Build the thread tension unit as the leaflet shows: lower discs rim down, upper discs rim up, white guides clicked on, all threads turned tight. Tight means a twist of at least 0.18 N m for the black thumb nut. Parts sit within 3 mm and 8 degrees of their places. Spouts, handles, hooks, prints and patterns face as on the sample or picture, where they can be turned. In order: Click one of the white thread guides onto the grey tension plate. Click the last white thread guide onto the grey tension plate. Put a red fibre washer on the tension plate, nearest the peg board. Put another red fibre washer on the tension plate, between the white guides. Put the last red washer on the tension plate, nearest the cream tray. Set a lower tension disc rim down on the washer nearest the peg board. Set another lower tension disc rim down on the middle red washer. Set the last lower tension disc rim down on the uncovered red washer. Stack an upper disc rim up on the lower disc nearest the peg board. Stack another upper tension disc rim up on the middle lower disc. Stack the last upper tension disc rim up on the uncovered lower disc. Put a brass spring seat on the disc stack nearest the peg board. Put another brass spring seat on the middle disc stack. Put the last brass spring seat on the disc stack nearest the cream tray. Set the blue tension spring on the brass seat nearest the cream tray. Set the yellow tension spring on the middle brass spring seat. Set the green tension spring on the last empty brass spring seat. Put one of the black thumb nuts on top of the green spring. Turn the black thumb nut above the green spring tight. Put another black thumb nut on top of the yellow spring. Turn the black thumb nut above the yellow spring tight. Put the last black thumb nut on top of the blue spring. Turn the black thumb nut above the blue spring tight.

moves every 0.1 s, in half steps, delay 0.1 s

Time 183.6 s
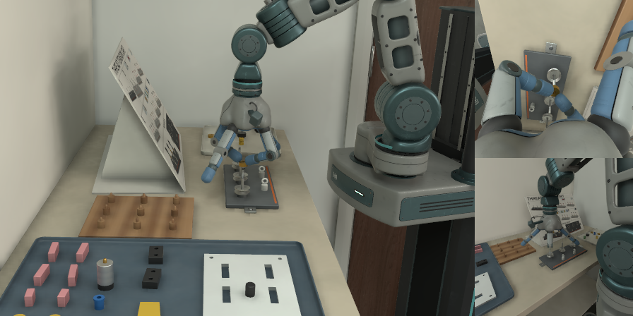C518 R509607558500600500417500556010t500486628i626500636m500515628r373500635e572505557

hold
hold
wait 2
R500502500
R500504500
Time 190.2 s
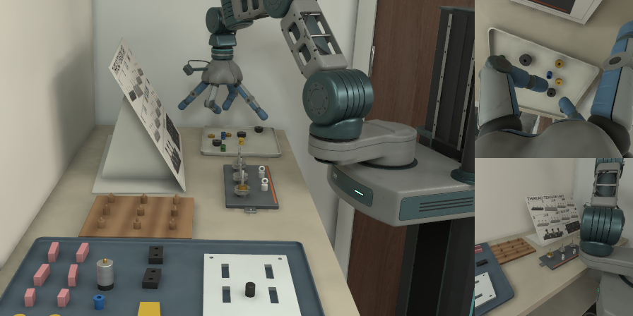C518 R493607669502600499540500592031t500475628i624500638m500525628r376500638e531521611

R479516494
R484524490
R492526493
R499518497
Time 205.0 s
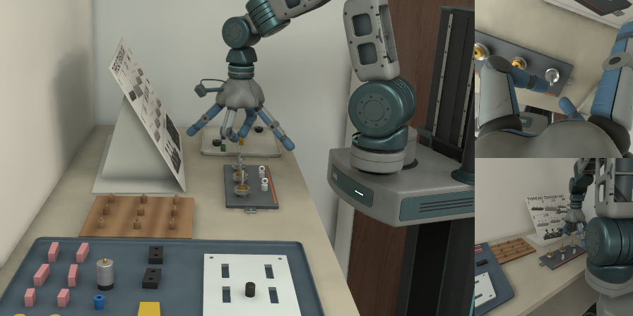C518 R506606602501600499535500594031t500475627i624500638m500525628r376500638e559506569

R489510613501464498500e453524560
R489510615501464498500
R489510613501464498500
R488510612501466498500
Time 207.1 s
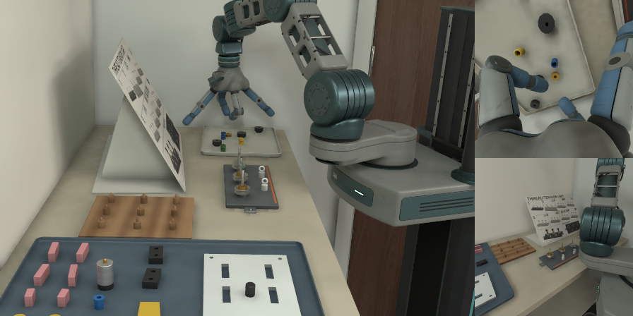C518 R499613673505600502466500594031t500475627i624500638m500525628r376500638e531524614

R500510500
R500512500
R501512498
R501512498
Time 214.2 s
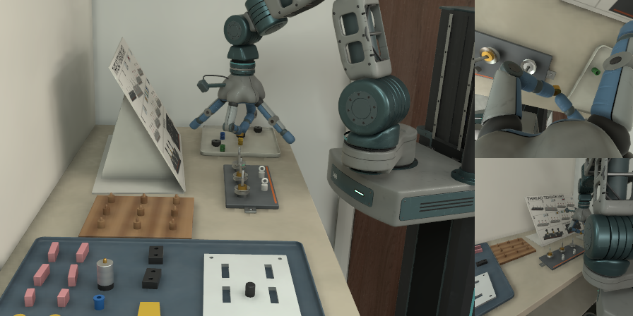C518 R507606610500600500543500590009t500488626i625500637m500516630r372500634e556507573

R501498439498518499500
R500504458498508499500
R500510477
R500512489
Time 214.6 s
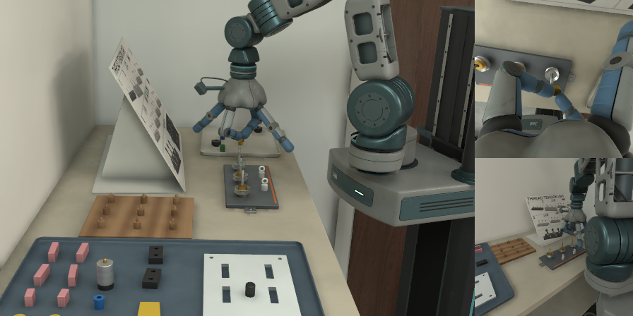C518 R507606598500600500554500584009t500488626i625500637m500516630r372500634e562505567

R501510498
R500504500
hold
hold
hold
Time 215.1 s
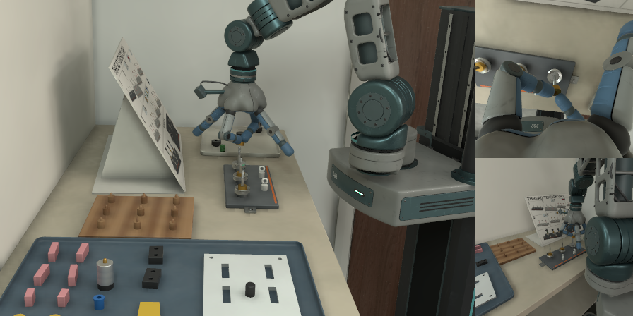C518 R507607597500600500554500584009t500488626i625500637m500516630r372500634e561506567

R498502499
R499504497
R497506497e504506501
R498506499
R500506500
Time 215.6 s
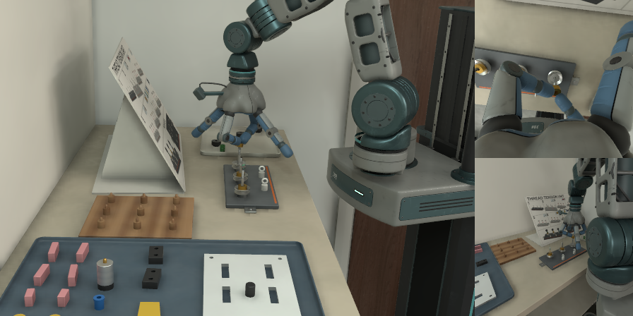C518 R507608597500600500554500584009t500488626i625500637m500516630r372500634e561506568

R499508502
R500510500
R501512498r498500498
R500512500
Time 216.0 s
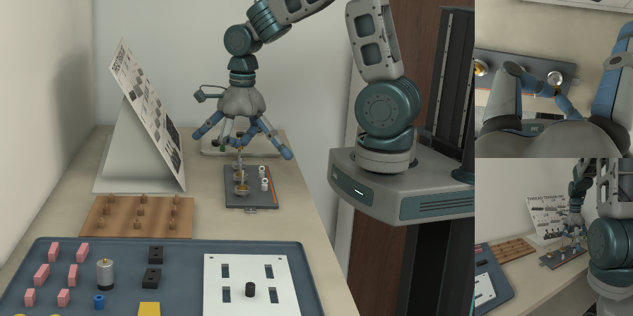C518 R507610597500600500554500584009t500488626i625500637m500516629r372500634e561507568

R498512499
R498510499
R500510500r499500499
R500510500
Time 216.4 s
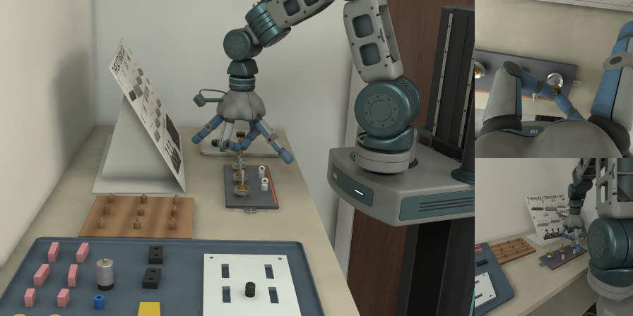C518 R507612597500600500554500584009t500488626i625500637m500516629r371500633e560507569

R500510500
R500510500
R500514500
R498498499500500500500
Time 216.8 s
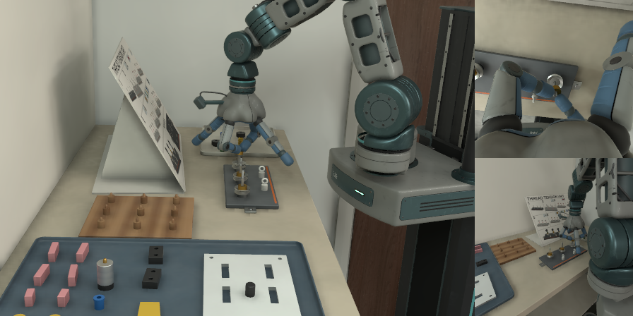C518 R507613597500600500554500584009t500488626i625500637m500516628r370500632e559507569

Rt500502499m500497500
hold
Rm500497498
R500502500
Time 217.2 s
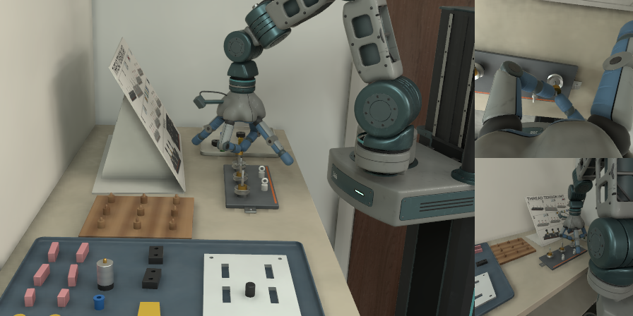C518 R507613597500600500554500584009t500488626i625500637m500516629r370500632e559507569

hold
hold
hold
R500504500
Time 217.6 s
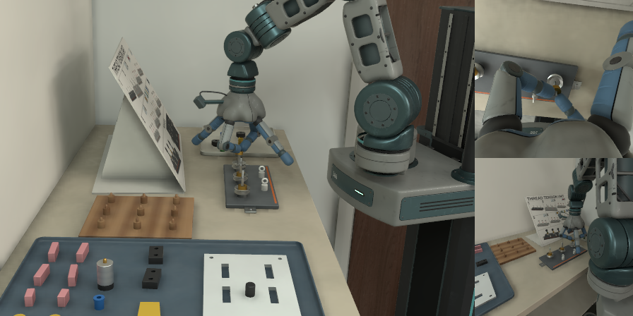C518 R507613597500600500554500584009t500488626i625500637m500516629r370500632e559507569

hold
R502504501
hold
hold
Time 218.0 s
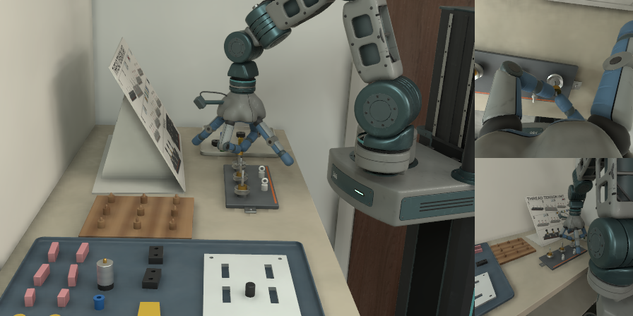C518 R507613597500600500554500584009t500488626i625500637m500516628r370500632e559507569

R500506500
R500508500
R500510500m500497499
R500514500
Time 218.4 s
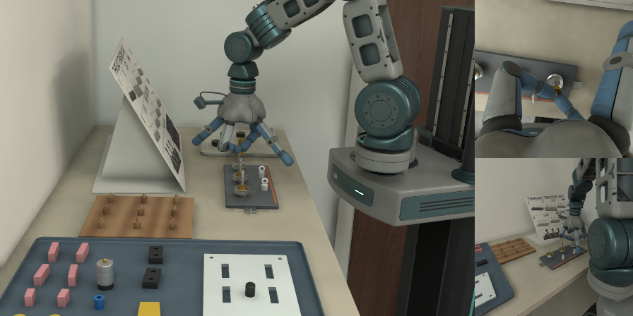C518 R507613597500600500554500584009t500488625i625500637m500516628r370500632e559507569

R500500500
hold
hold
hold
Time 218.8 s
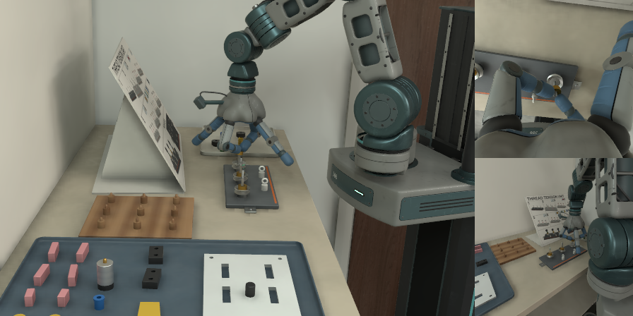C518 R507613597500600500554500584009t500488626i625500637m500516628r370500632e559507569

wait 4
R503504499
hold
hold
hold
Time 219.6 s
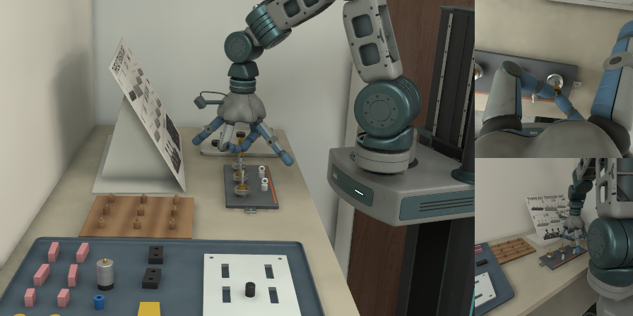C518 R507613597500600500554500584009t500488626i625500637m500516628r370500632e559507569

R503506499
R503508499
R503510499
R500510500
R500510500
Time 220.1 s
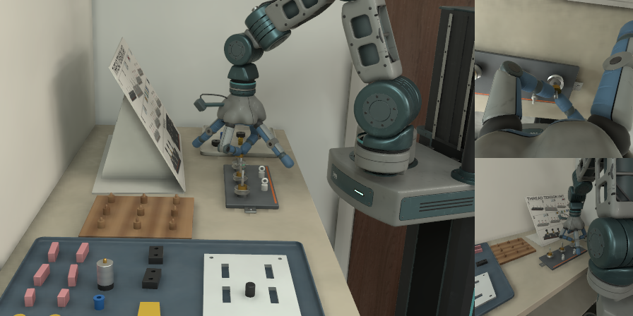C518 R507615597500600500554500584009t500488626i625500637m500516629r370500632e559508569

R502512501
R502512501m500497499
R502510501
R500510500
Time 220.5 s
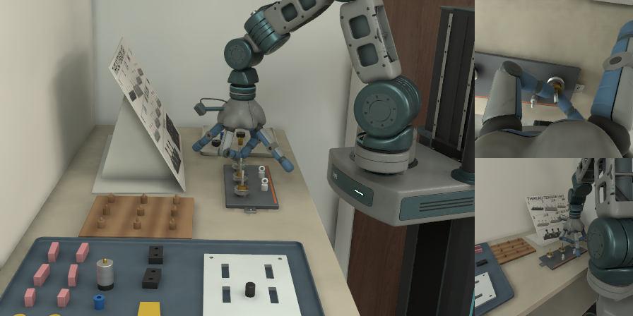C518 R507617597500600500554500584009t500488626i625500637m500516630r370500632e558508570

R499508502
R500508500i501500499
R500506500i502500498
R500506500
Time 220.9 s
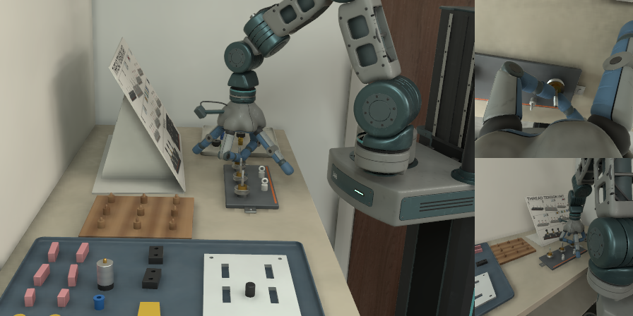C518 R507619597500600500554500584004t500489625i626500637m500512627r370500632e557508570

hold
hold
R500500500
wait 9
R500500500
Rm500500501
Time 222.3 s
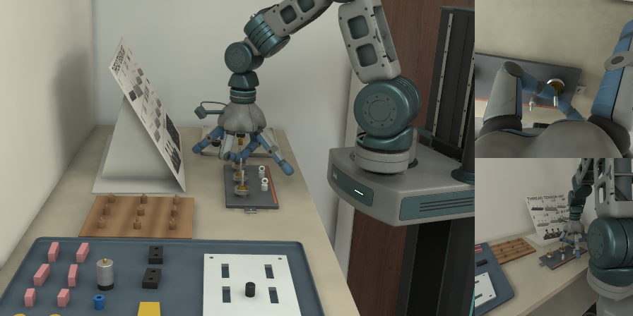C518 R507619597500600500554500584003t500489625i627500635m500512626r370500632e557508570

R500498500t500499500m500501500
Rt500497500m500503500
R500498500t500495500m500505499
R500496500t500492501i499500501m500508500r502500503
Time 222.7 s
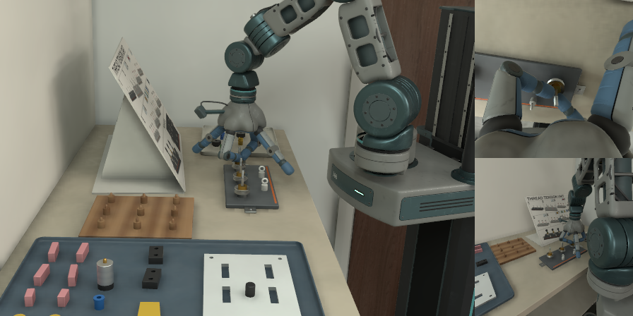C518 R507619597500600500554500584007t500488625i627500635m500513627r370500632e557508570

R500486500t500493502i498500502r504500504
R500474500r505500505
R500460500i498500502m500502501
R497448501t500499501r502500502
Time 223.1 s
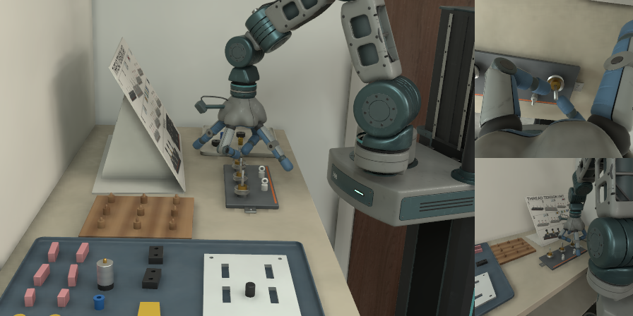C518 R507615597500600500554500584021t500480627i626500637m500520627r374500636e558508569

R500442500
R500446500r501500501
R500458500
R499474502
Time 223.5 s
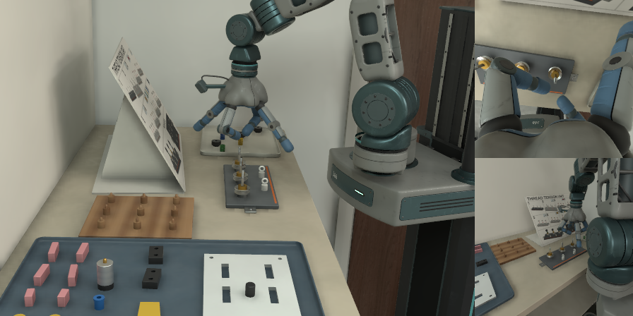C518 R507603597500600500554500584022t500480627i624500638m500521627r375500637e564505566

R499488502
hold
hold
Rt500499501
Rt500492511i495500504m500507511r504500504
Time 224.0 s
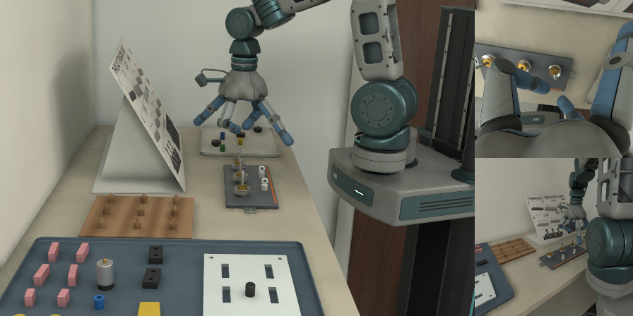C518 R507601597500600500554500584022t500480627i624500638m500521627r376500638e565505566

Rt500473526i486500511m500529527r514500511
Rt500449530i476500516m500556531r524500516
Rt500440519i474500516m500565520r527500516
Rt500453505
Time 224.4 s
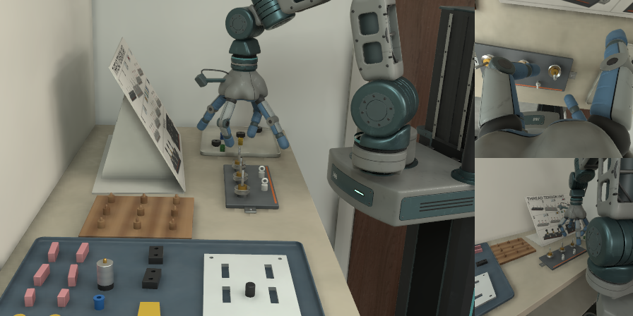C518 R507601597500600500554500584093t500443657i609500650m500555657r391500650e565505566

Rm500527498
Rt500490498i495500502
Rt500497499
R499500502t500505500i493500500m500495499r507500501
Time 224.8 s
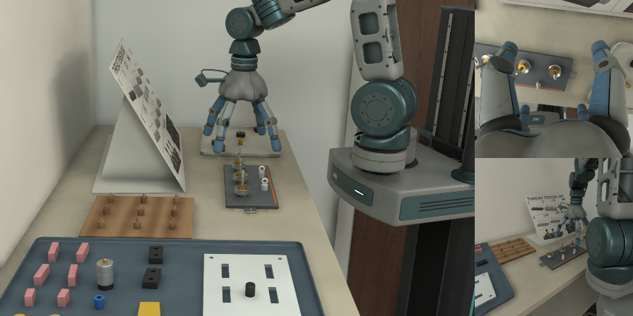C518 R507601597500600500554500584160t500407658i594500657m500593658r406500657e565505566

R497500514t500512500i488500500m500489500r513500501
R496498530t500512500i488500500m500489500r512500500
R491498554t500511500i489500500m500489500r511500500
R486498574t500511500i489500500m500490500r510500500
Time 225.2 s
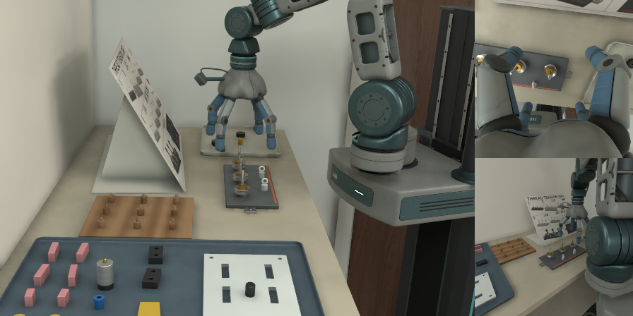C518 R507601602500600500554500584145t500419658i582500658m500582658r418500658e563505567

R484498592t500511500i489500500m500490500r511500500
R483498602t500511500i489500500m500490500r511500500
R483498607t500511500i489500500m500490500r510500500
R481498608t500511500i489500500m500490500r511500500
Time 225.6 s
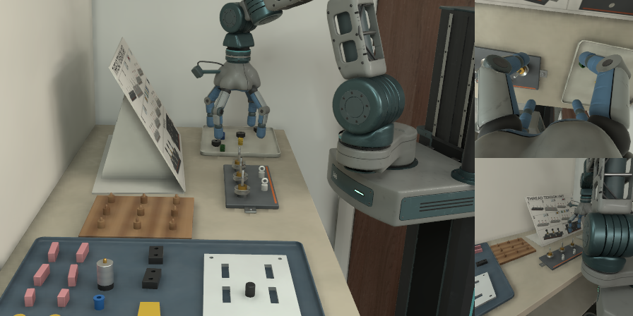C518 R504600619500600500554500584123t500430658i571500658m500572658r428500658e554507576

R483498608t500511500i489500500m500490500r511500500
R481498608t500511500i489500500m500490500r511500500e457524567
R483498607t500512500i489500500m500489500r511500500e460530571
R483498602t500512500i488500500m500489500r511500500
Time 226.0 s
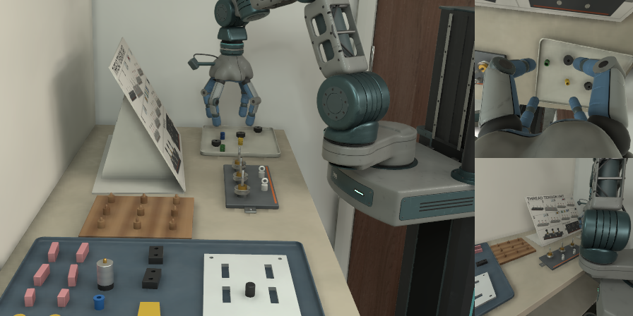C518 R499600645500600499554500584095t500445658i558500658m500560658r442500658e544511590

R484502592502498501500t500512499i488500499m500488499r512500499
R487508578t500513499i488500499m500488499r513500499
R492512552t500512500i487500500m500487500r513500500
R496514528t500511500i488500500m500488500r512500500
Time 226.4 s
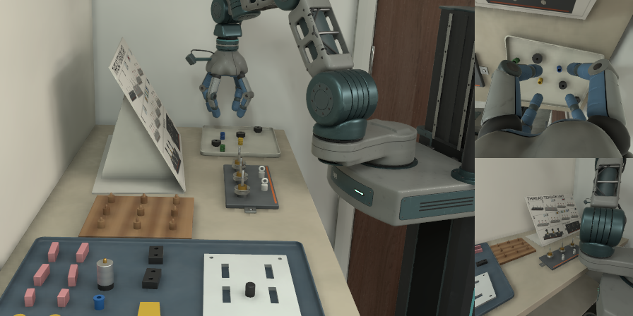C518 R496600663501600500553500585067t500461657i544500657m500546657r455500657e536516604

R498508512t500511500i488500500m500488500r512500500
Rt500511500i488500500m500487500r512500500
Rt500505500i488500500m500487500r512500500
Rt500505500i495500500m500489500r507500500
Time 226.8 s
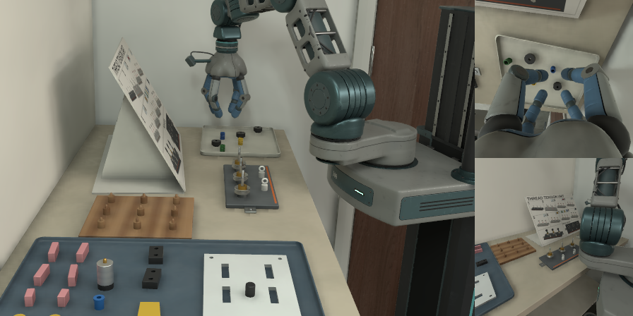C518 R496602666500600500553500585039t500474657i530500658m500532658r469500658e534518608

Ri495500500m500494500r505500500
Rt500502500i497500499m500498499r502500499
Rt500505498i491500497m500493497r508500497
Rt500501499i498500499m500497499r503500499
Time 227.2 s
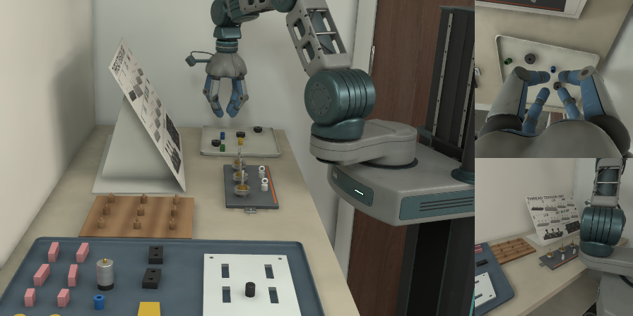C518 R496602666500600500553500585028t500477657i524500657m500524657r476500657e534518608

R498504499t500504499i494500498m500493498r506500498
R496516499t500505498i492500496m500491496r508500496
R497532497m500491496r508500496
R497550497t500496501i505500502m500505502r496500502
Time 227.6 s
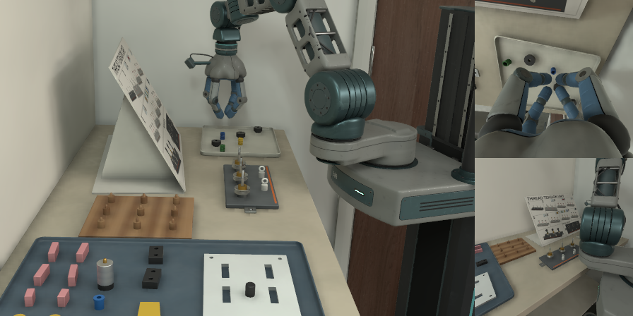C518 R495604665500600500553500585014t500483655i516500654m500516654r483500654e534518608

R499562497t500494503i508500504
R498554499r492500504
R500536500
R500522500
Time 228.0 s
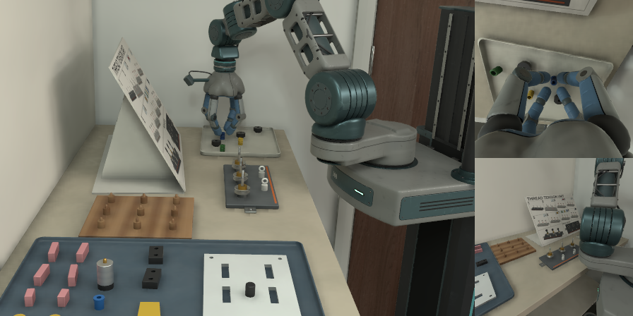C518 R495615665500600500553500585024t500478657i521500657m500521657r479500656e532521610

R500514500
R500508500
hold
hold
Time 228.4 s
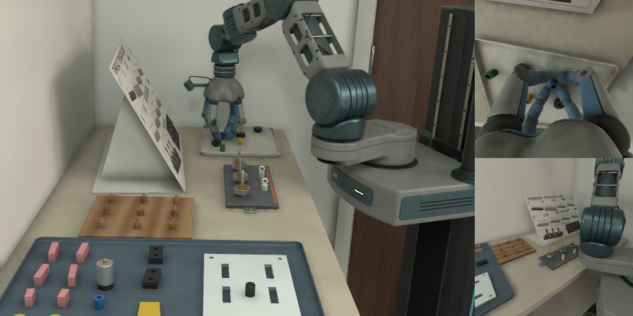C518 R495618665500600500553500585026t500477658i522500657m500522657r478500657e532523611

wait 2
Rt500506500i496500501m500496501r504500501
hold
Rt500506499i495500500m500496500r504500500
Rt500506500i494500500m500494500r506500500
Rt500505500i494500500m500494500r506500500
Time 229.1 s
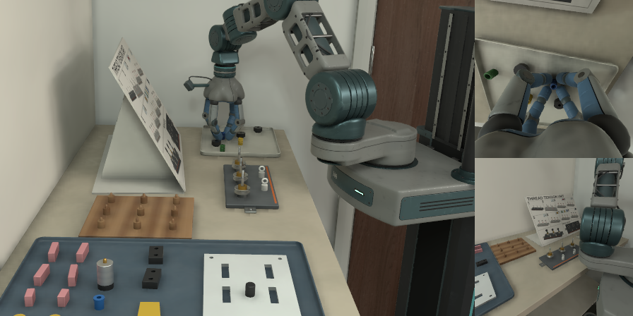C518 R495618665500600500553500585017t500483658i519500658m500519658r481500658e532522611

Rt500505500i494500500
Rt500500499i499500499m500500499r506500499
Rt500504498i495500497m500494497r504500497
Rt500507496i490500494m500489494r509500495
